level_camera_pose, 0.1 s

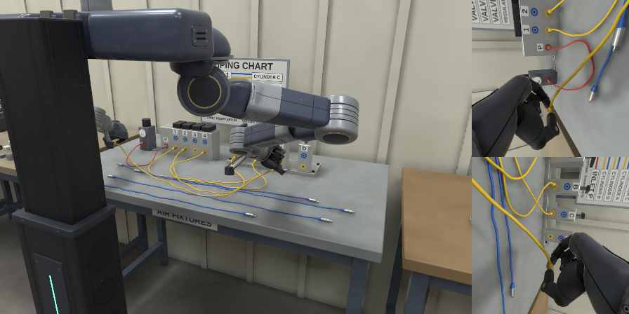R 161 418 1057, 77 63 6, -6 -2 100, 2, tips 18 34 106, 19 58 108, 6 45 63, -10 43 56, -22 41 52. L -504 418 1363, -48 69 54, -74 1 -67, 2, tips 17 -34 107, 18 -57 108, 7 -44 63, -10 -42 57, -22 -41 52. Base. Camera 1366, 0 33 94, 100 0 0
R540604514577563506494498600002t500500500i500500500m500500500r500500500l500500500 L374605591452569554426501433002t500500500i500500500m500500500r500500500l500500500 B500500500

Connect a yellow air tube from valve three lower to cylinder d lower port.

R543601519576562518479497598000t500507496i501493496 L385601590463570561416503445001t500496498i501505498
